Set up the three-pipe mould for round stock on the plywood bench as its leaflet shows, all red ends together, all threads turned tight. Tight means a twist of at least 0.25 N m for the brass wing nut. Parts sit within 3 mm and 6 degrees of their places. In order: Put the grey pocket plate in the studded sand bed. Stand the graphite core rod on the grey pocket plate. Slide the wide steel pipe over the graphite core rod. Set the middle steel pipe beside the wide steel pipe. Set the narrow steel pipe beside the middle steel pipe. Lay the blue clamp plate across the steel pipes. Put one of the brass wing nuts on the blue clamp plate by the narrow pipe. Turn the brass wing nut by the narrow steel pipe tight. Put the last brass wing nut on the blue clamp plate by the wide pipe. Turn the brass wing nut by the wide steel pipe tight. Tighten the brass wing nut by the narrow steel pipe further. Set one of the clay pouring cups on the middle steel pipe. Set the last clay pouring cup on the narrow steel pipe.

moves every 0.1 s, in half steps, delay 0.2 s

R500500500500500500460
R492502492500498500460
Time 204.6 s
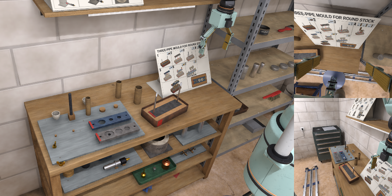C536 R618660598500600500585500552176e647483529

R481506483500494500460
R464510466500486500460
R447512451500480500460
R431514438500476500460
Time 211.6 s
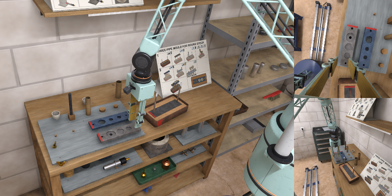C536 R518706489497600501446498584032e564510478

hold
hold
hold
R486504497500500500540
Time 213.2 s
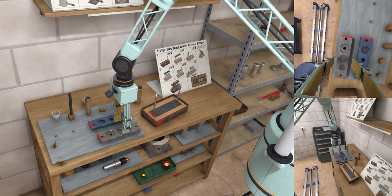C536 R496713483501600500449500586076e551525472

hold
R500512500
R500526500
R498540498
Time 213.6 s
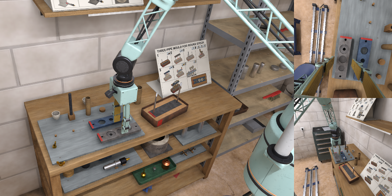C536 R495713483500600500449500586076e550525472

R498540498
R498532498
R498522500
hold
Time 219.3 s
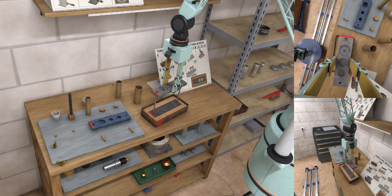C536 R555687536500600501435499576057e595495507

R498552502
R498554500500500500500
R500552500
R500550500
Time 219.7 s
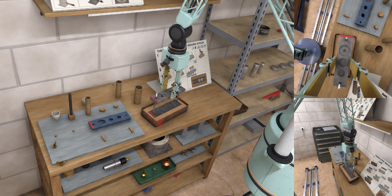C536 R555699536500600500435500576057e588503513

R500550500
R498548500
R500540500
R500528500
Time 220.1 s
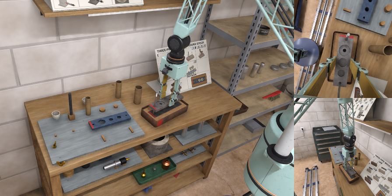C536 R555711536500600500435500576057e580513518

R500516500
R500506500
R500498500
hold
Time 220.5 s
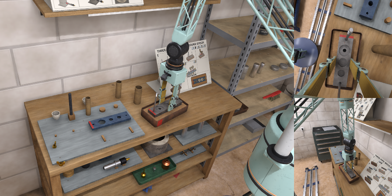C536 R555717536500600500435500576057e577518521

hold
hold
R500502500500500500512
hold
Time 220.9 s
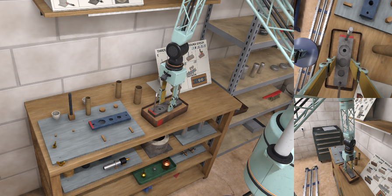C536 R555718536500600500435500576057e577518521

hold
hold
hold
R500500500
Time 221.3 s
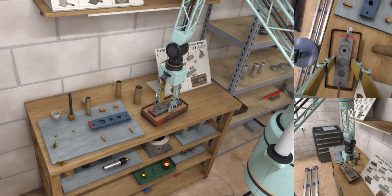C536 R555718537500600500435500576070e577518521

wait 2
R500482500
R500462500500500500468
R502434498
R498414498
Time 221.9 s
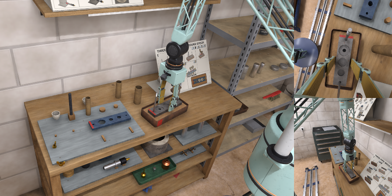C536 R555714537500600500435500576068e579515519

R490400497500502500500
R476396495498504500500
R453404489496508502500
R433414484496512502500
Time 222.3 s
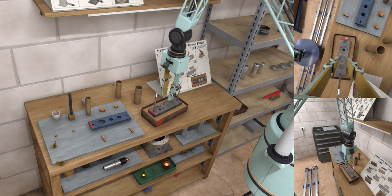C536 R552694536498600501436499577038e590500510

R413432479494516504500
R403448475494518504500
R394464474494520506500
R390472470494520508500
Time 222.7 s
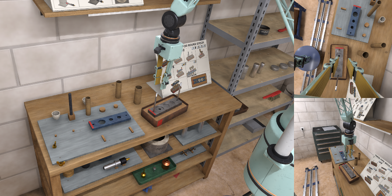C536 R536679532496600498444499583038e592494501

R388482472495520510500
R386490472495520510500
R386496470495520512500
R386500472495520512500
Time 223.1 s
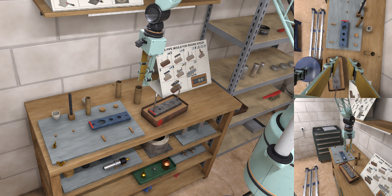C536 R513674526492600497457500590038e585497495

R388500470495520512500
R386502470497520512500
R386502470499520514500
R386502472499522514500
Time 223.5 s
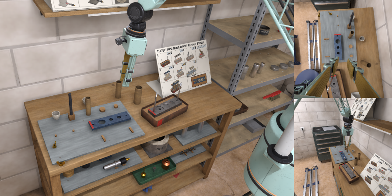C536 R489674520486599496471500596038e575504492

R386502472497522514500
R386504470497520514500
R386502470499520514500
R388502470501520514500
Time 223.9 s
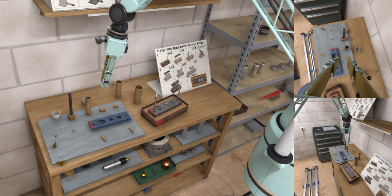C536 R466674514479598497486500599038e565512487

R390504472501520514500
R396506474501520514500
R413514479501516512500
R431520482501512512500
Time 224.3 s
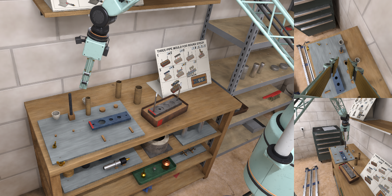C536 R443675508474596501501499600038e556521482

R457524490501508510500
R480522495
R492514498
hold
